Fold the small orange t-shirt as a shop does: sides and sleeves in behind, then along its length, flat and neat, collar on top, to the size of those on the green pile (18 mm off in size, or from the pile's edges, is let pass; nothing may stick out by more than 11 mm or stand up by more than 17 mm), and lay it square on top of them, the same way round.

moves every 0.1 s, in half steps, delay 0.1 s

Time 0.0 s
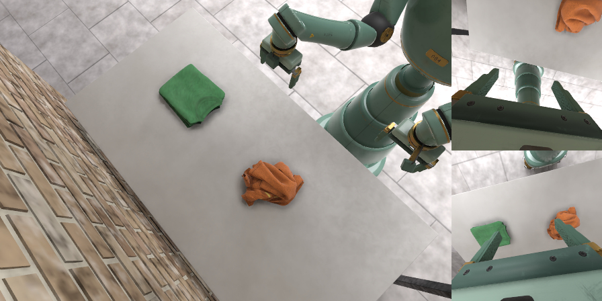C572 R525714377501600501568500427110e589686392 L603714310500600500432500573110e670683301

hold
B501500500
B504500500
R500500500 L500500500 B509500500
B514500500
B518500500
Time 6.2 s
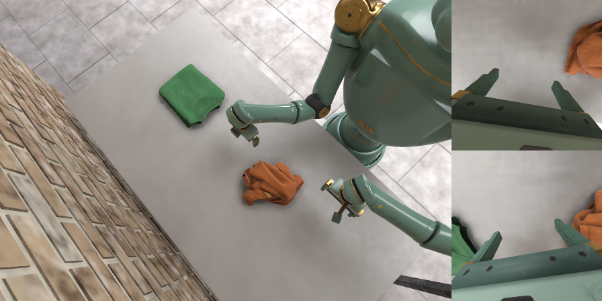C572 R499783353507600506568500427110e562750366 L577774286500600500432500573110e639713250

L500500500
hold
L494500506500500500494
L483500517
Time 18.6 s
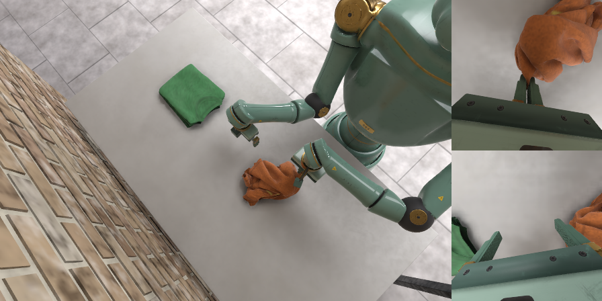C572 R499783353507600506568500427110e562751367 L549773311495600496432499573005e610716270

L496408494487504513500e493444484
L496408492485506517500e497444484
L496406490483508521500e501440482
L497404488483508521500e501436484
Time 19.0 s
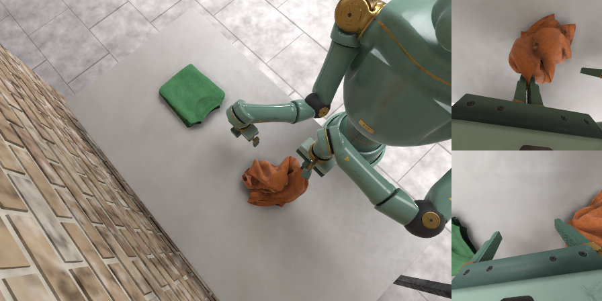C572 R499783353507600506568500427110e562751367 L548754310483598487435499576005e608704266

L497404488481508521500e503436486
L497406486481508523500
L497406486481508523500
L499406486483508523500
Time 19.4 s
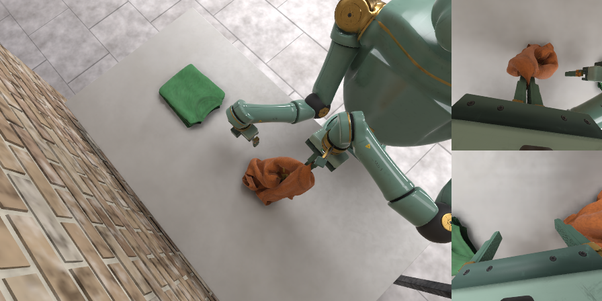C572 R499783353507600506568500427110e562751367 L547734307466591476440499580005e609690263

L499406486483508521500e514444491
L499408486483508521500e514448495
L498410490483508523500e514452497
L500410492483508525500e516454497
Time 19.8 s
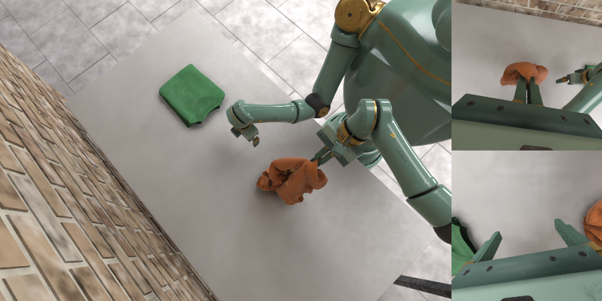C572 R499783353507600506568500427110e562751367 L547715304451581468445499583005e612678261

L500412492485508525500e518460495
L500412492485508525500e520466493
L500414492485508527500e520472493
L500414494485508527500e518478493
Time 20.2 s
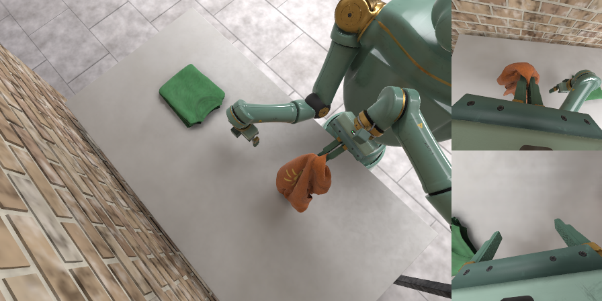C572 R499783353507600506568500427110e562751367 L547696302435567463449499586005e616670260

L502416494485508527500
L502414494487508527500
R500500500 L502416494487508527500
L502418494485508527500
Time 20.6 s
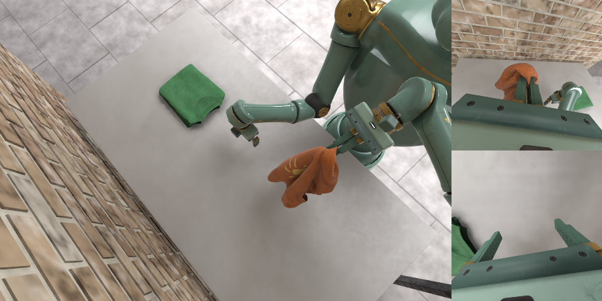C572 R499783353507600506568500427110e562751367 L547679301422549461455498589005e620665259

L502424496485508525500e510502492
L502434498489508524500
L502448496491506518500
L502462498493504514500
